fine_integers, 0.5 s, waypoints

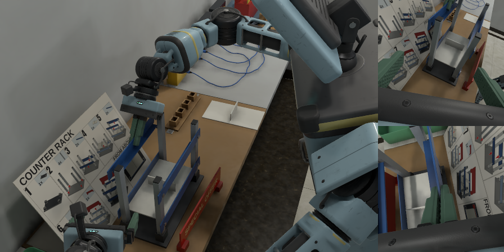R 565 -34 229, 16 63 -76, 97 -25 0, 3. L 551 266 264, 5 -91 -40, -100 -5 -1, 110. Base. Camera 294 826 986, 10 -78 -62, -99 -13 -1
56457,-3354,22913,-20654,-15912,-7532,268,55077,26591,26402,15521,-14815,10187,11000,0,0,0

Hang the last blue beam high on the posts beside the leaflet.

55195,-2932,21246,-20646,-15915,-7525,0,55085,26606,26400,15523,-14816,10187,11000,-15,-13,0
